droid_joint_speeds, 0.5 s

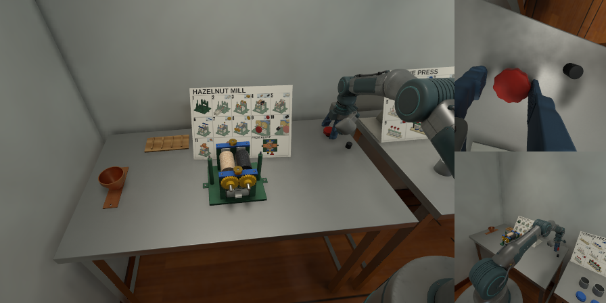R joints 5 68 49 1 63 -96, 774 -58 23, -1 2 -100, -100 -1 1, 74. Torso joints 192. Base. Camera -32 504 713, 74 -6 -67, -10 -99 -2

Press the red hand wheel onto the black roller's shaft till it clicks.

[0.00, 0.00, 0.00, 0.00, 0.00, 0.00, 0.63, 0.000, 0.000, 0.000, 0.000]
